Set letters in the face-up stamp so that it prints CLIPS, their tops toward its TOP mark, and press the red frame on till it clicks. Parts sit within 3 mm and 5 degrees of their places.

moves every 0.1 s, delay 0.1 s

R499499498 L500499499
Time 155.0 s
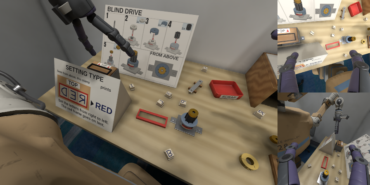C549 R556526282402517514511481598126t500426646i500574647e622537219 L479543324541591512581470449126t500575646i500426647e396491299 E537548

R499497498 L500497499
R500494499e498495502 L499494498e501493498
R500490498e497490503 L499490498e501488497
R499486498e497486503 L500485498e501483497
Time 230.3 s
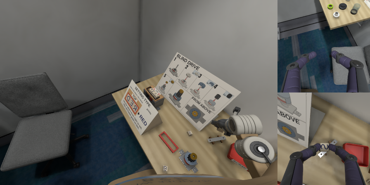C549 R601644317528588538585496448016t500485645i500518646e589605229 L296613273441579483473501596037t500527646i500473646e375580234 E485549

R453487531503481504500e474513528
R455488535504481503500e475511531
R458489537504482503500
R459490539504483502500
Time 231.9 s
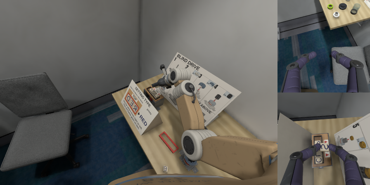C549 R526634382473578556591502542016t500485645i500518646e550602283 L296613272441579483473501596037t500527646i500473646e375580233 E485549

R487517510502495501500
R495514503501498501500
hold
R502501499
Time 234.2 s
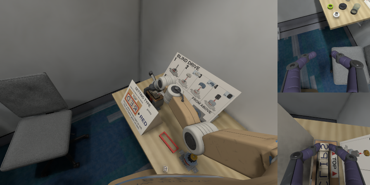C549 R518646387476576560586488550016t500485646i500518646e552601286 L296613272441579483473501596037t500527646i500473646e375580233 E485549

R503502500497500506500
R504503500496500508500
R503502500496500507500
R502500500498500504500
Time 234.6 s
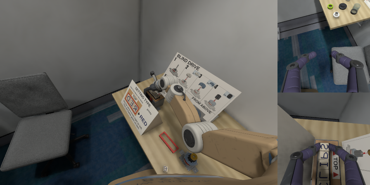C549 R518648388470576557586496550016t500485646i500518646e551600287 L296613272441579483473501596037t500527646i500473646e375580233 E485549

R501500499
hold
hold
Rt500506498i500490497
Rt500499500i500499500
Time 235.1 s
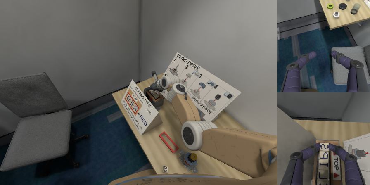C549 R518648388468576556586500550016t500485646i500518646e551599288 L296613272441579483473501596037t500527646i500473646e375580233 E485549

Rt500498500i500502500
Rt500496500i500504500
Rt500488499i500511500
R502499499t500476499i500526500
Rt500480500i500529500
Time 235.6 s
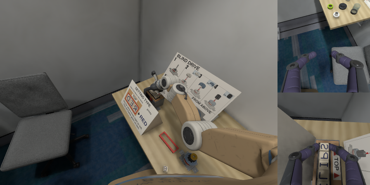C549 R518648388468576556586500550024t500479646i500521646e551599288 L296613272441579483473501596037t500527646i500473646e375580233 E485549

Rt500488500i500514500
Rt500497500i500501500
hold
hold
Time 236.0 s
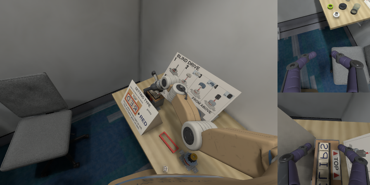C550 R519648388468576556586500550066t500460646i500543646e551599288 L296613272441579483473501596037t500527646i500473646e375580233 E485549

Ri500498500
R501498499
R501497499
R501493499
R501488499
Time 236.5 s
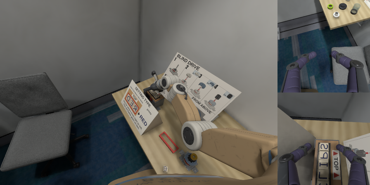C550 R518648388468576556586500550063t500460646i500540646e551599288 L296613272441579483473501596037t500527646i500473646e375580233 E485549

R505482494
R513476485500501500500
R523477473500501499500
R531485461501501498500
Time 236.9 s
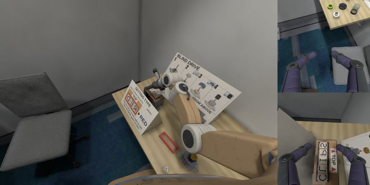C550 R521641385468576556587499550063t500460646i500540646e550601284 L296613272441579483473501596037t500527646i500473646e375580233 E485549

R535494454501502496500
R536501452500502494500
R535506451499501493500
R533511450498500493500e511509458
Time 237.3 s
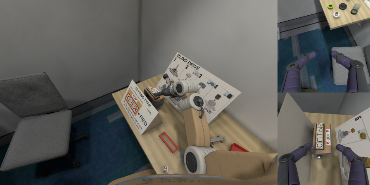C549 R535637367474577558588494548063t500460646i500540646e551608267 L296613272441579483473501596037t500527646i500473646e375580233 E485549

R530514450497499493500e514507459
R526517449496499493500e514504461
R518519446495498495500e512502462
R508520446493497498500e509499466
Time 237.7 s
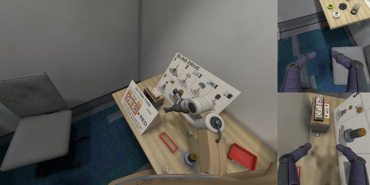C549 R547643345482581555586486548063t500460646i500540646e556611248 L296613272441579483473501596037t500527646i500473646e375580234 E485549

R499522444491497500500e506496469
R490522446490496502500e506496473
R485522450490496503500e507495477
R484522456490497504500e506494477
